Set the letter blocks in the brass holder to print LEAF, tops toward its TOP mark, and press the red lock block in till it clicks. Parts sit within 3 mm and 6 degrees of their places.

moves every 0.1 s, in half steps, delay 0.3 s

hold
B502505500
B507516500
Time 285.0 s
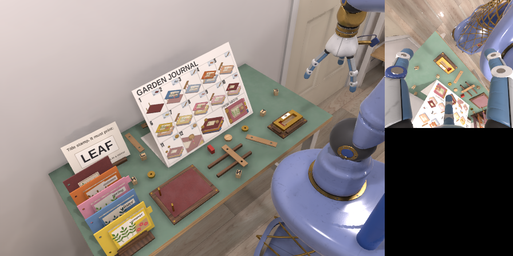C546 R602665456500600499445500417142t500418647i571541647m429541647e610578380

B512528500
B513531500
B510524500
hold
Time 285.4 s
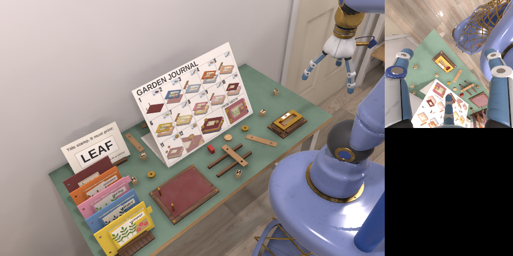C546 R596665452500600499445499417142t500418647i571541647m429541647e604578376

hold
hold
hold
hold
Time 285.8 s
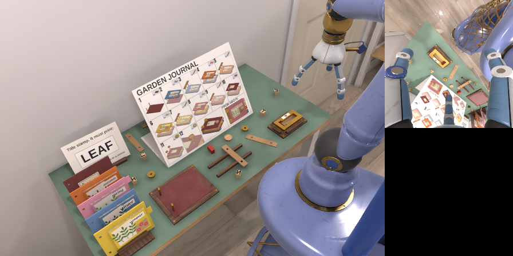C546 R591665449500600499445500417142t500418647i571541647m429541647e599578372

hold
hold
hold
R481502493500502500500t500504500i497498500m503498500
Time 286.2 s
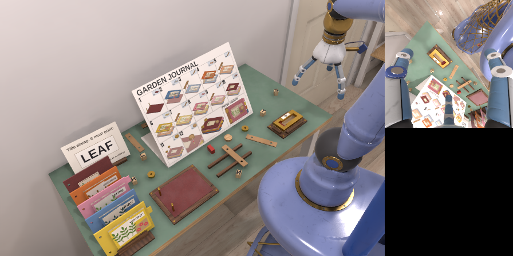C546 R591665449500600499445499417142t500418647i571541647m429541647e599578372

R461506487500504500500t500509500i492495500m508495500
R447510482500506500500t500512500i490494500m510494500
R436512478500508500500t500510500i491495500m509495500
R418514473500510500500t500507500i491495500m509495500
R404516470500514500500t500506500i491495500m509495500
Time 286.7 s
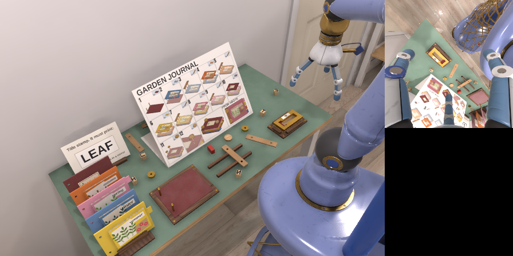C546 R584666446500600500443500418130t500427647i563536647m437536647e599578371

R398520467500516500500t500505500i491495500m509495500
R393520465500518500500t500506500i491495500m509495500
R393518463500518500500t500507500i491495500m509495500
R391520463502520500500t500508500i491495500m509495500
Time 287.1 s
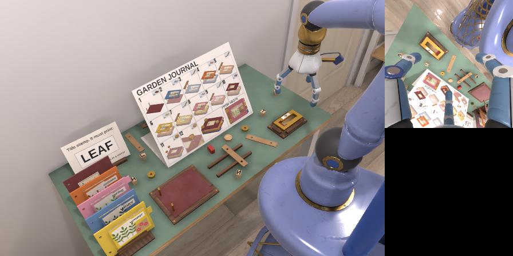C546 R565670441502600500435501424107t500436647i552530647m448530647e596577372

R393520465502522502500t500508500i490494500m510494500
R393520465500522502500t500508500i490494500m510494500
R393520465500524502500t500508500i490494500m510494500
R391520465500524500500t500508500i489494500m511494500
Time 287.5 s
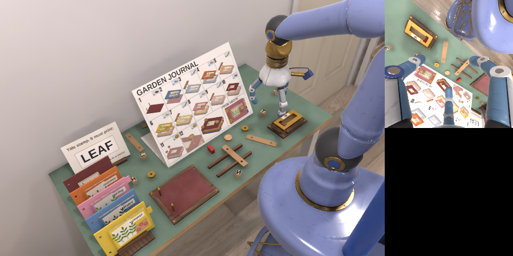C546 R542674433504600502424504435085t500445647i542524647m458524647e587576376

R393520465500524500500t500510500i489494500m511494500
R394520467502524502500t500512499i489494499m511494499
R394520467502524502500t500512499i495497499m505497499
R394520467502524502500t500513500i496497500m505497500
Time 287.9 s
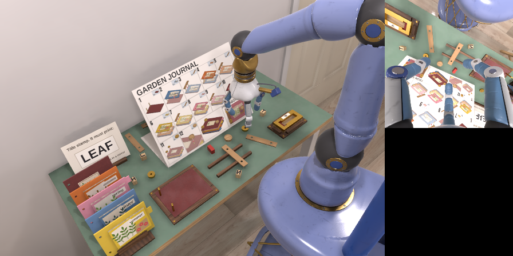C546 R523677427505600501415505447063t500454647i531518647m469518647e572576381

R392522467502524500500t500511500
R392522469502524500500t500504499i491495497m509495497
R392524473502524502500t500501500i499499500m501499500
R392524475502522502500t500503500i496498499m503498499
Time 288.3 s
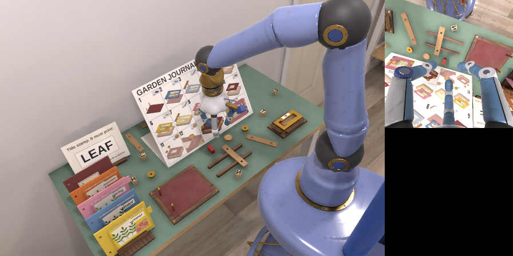C546 R500682420506600503407507463041t500469647i524514647m477514647e555580384

R390526481502522502500t500511497i490494496m510494496
R389528487502522502500t500502501i502501501m497501501
R390530499504520502500t500499501
R392532509504520502500
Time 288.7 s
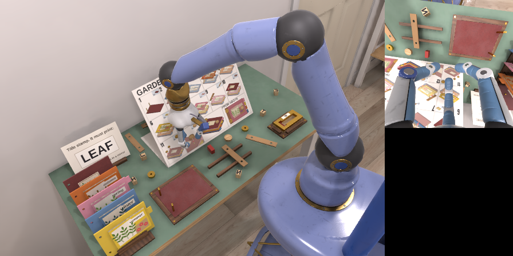C546 R477687414508600503403508479031t500474646i519511646m481511646e536588385

R397536525502518502500
R404540535502516502500m499501500
R419542542502514502500i501501500
R433542543502510502500
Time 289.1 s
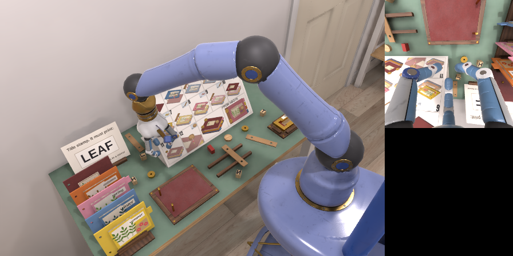C546 R455693415509599504401510494033t500475647i521512647m479512647e518603387

R453540539502508502500
R468536532502506502500
R480526523
R489516515
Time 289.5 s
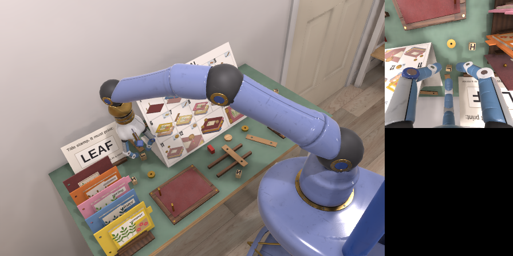C546 R439702422510599504401510504034t500475647i522513647m478512647e505622393

R497508508
R498502502500502502500
hold
hold
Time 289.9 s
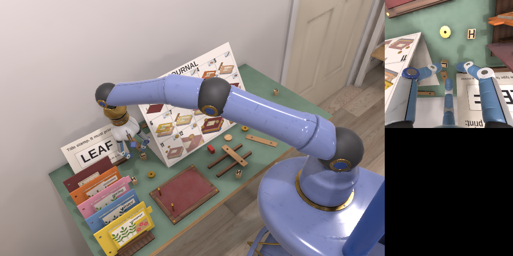C546 R435707426510599504401510506034t500475647i522513647m478512647e503629396

hold
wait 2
R500504504
R499510508
R497516512500500502500
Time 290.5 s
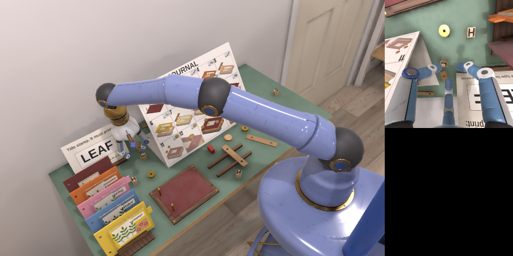C546 R435707427509599504401509507034t500475647i522513647m478512647e503628396

R495520514
R497524518498502504500
R499526522498504504500
R505526522498502504500
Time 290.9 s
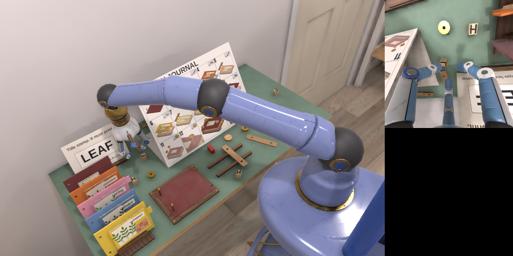C546 R434711429508600504401508507034t500475647i522513647m478512647e503631397

R509524519498502504500
R511524513
R511522507
R508520501
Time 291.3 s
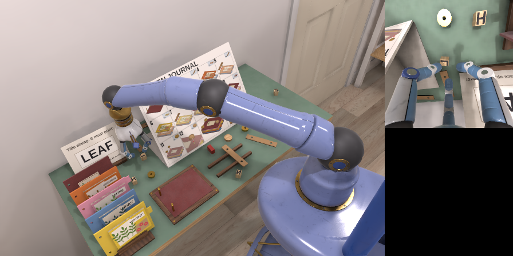C546 R435716434506600503401505509034t500475647i522513647m478512647e503632400

R506516500
R504510498
R502506498
hold
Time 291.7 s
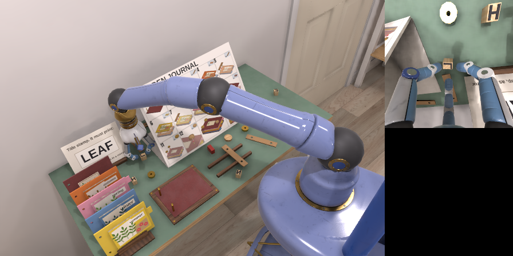C546 R437720434506600503401505509034t500475647i522513647m478512647e503632401

hold
R500500500
hold
Rt500503500i497498500m502499500
Rt500509500i492496500m507496500
Rt500502499i498499499m502499499
Rt500505498i493496497m507496497
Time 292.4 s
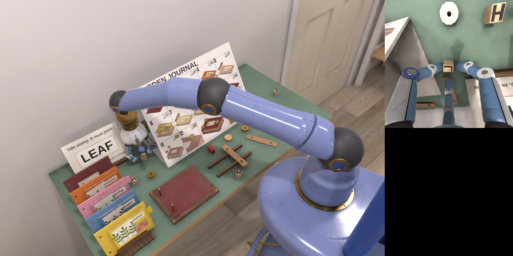C546 R437721434505600503401505509034t500475647i522513647m478512647e503632400

Rt500501500i499499500m503498500
Rt500499501i501500501m502499501
Rm501499502
Rt500501500i500499500
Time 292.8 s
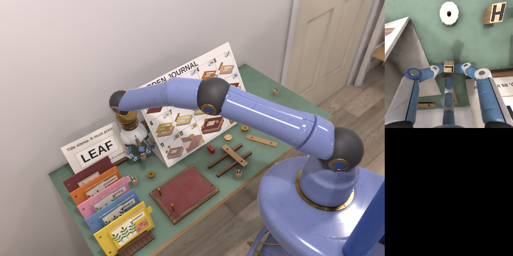C546 R437721434505600503401505509021t500481646i516510646m485509645e503632400

Rt500505498i495497498m504498498
Rt500509497i490494496m508496496
Rt500510496i488493494m510495494
Rt500508497
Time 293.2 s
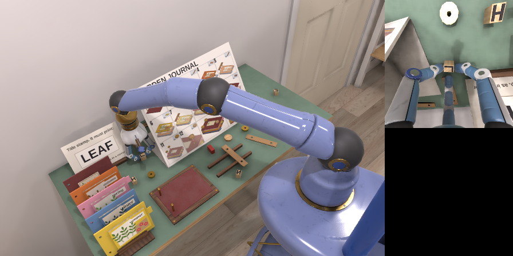C546 R437721434505600503401505509022t500480647i518510647m485508647e503632400

Rt500508497i491490495
Ri493489496m502499500
hold
R500498500
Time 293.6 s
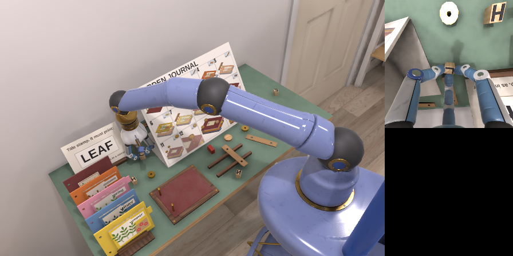C546 R437721434505600503401505509011t500483646i513512646m494503642e503632400

R498492502i493489494
R496484502
R490472497i493488495m501500499
R485462487
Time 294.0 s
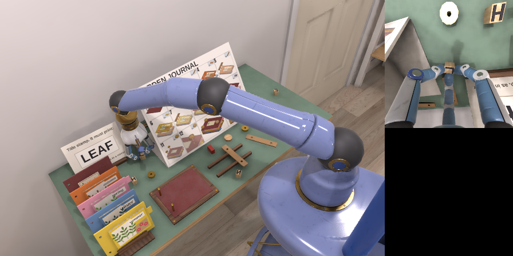C546 R437721434505600503401505509011t500483646i514511646m495503642e503632401

R490454473
R501450462500498500500i494488495
R525456452500494500500e519434461
R552466446500488498500
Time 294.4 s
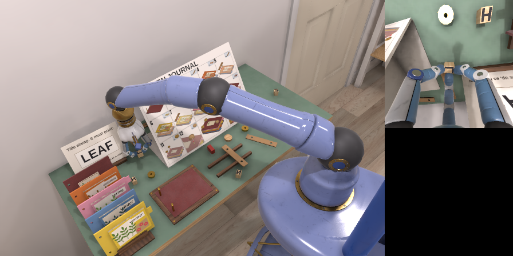C546 R434714432505600503401505509011t500483646i514510646m495503642e503630399

R582472442498480498500
R600478443496474498500
R615482454496468496500
R620488468496464496500
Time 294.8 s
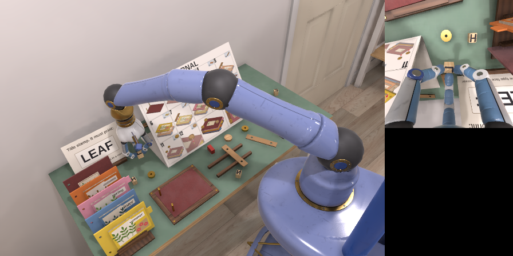C546 R441706422505600503400505502011t500482647i514510646m495503642e511612391

R624492490496460496500
R623496510494458496500
R620500530494456496500
R619502542494454496500
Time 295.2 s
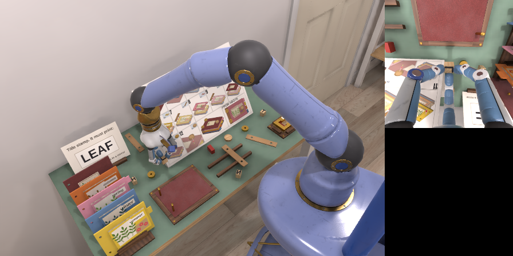C546 R469703413505600502403505475011t500482647i514510646m495503642e528594388

R616504550494452496500
R612504555496452496500
R610504557496452498500
R610502557494452498500
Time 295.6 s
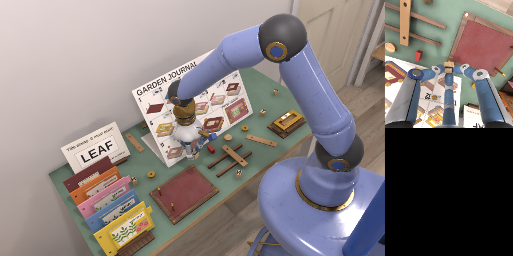C546 R491703419506600499415504448011t500482647i514510646m495503642e543586392

R610502559494452498500
R610500559494452498500
R608500559496452498500
R608500561496454498500
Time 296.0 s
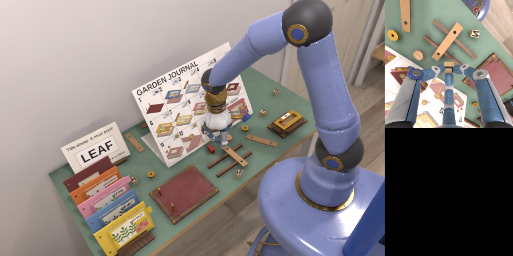C546 R515704431506600497438502421011t500482647i514510646m495503642e554582397

R608502561496456498500i495488495m500499500
R610502561496458500500
R612502561496460500500
R612504563496462500500
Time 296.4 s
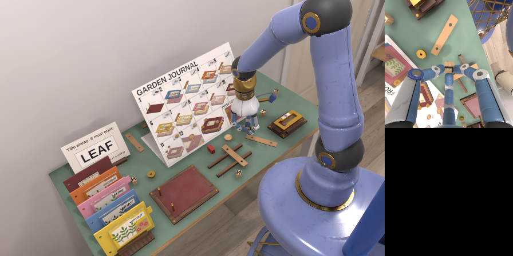C546 R541704444507600495472497404011t500482647i514510646m495503642e563581401

R606508559496466498500e519510537
R598512555498472498500e527514542
R579514547498478500500e551514543
R563514540500484500500e565514538
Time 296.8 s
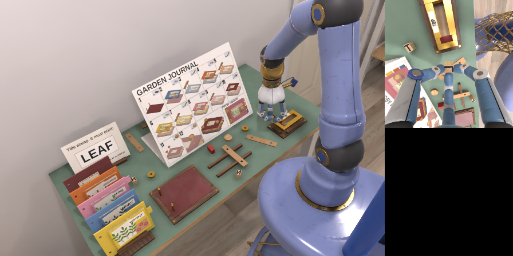C546 R564705456508599493499493400011t500482647i516509646m495502642e569582408

R544512527500490500500e554512526
R527510516502494500500e535508516
R513504509e517504507
hold
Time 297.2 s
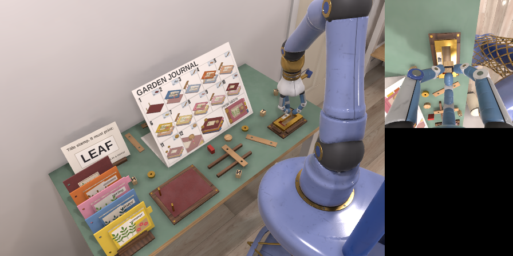C546 R577708464508599492511492401011t500482647i516509646m495502642e580586416

hold
hold
hold
hold
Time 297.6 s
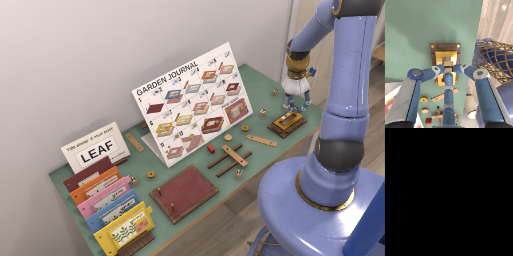C546 R580709465509599493513492401011t500482647i516509646m495502642e582586416

hold
R496502502496508494500
R492504505493514488500
R492510505495510490500
R496514500500504496500
R500516500i492490495
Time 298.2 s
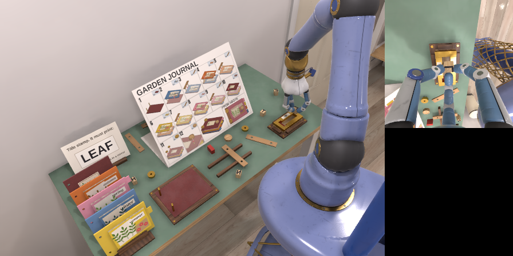C546 R579709466512599490508489401011t500482647i516509646m495502642e581587418

R500516500
R500514502
R500510500
R500506502
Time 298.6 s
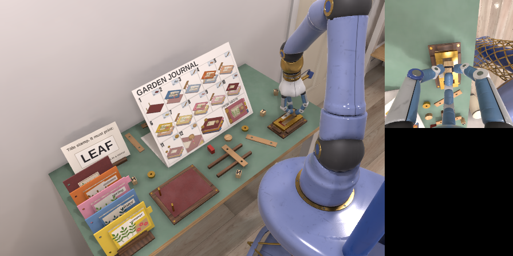C546 R578713466514599490506489401011t500482647i516509646m495502642e580589421

R498502502
R496502504
R496502504
R500504502504500504500
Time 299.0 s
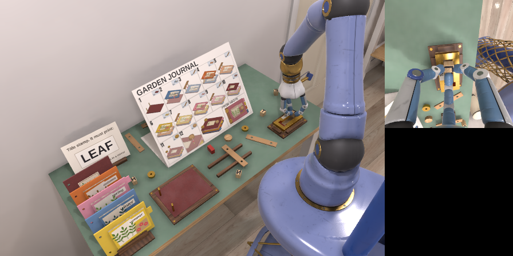C546 R578714466514599490506489401011t500482647i516509646m495502642e580590422

R502506500511500507500
R506508498515500511500e527492484
R506508498515500513500e533492484
R508506497513500511500e527494486
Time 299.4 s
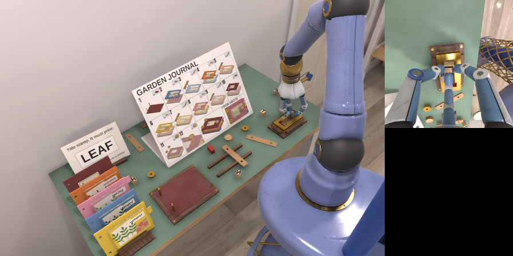C546 R578715467511599493506492400011t500483646i516510647m495502642e580589422

R506504498511500507500e519494489
R504504498506500504500
R502504500502500502500
hold
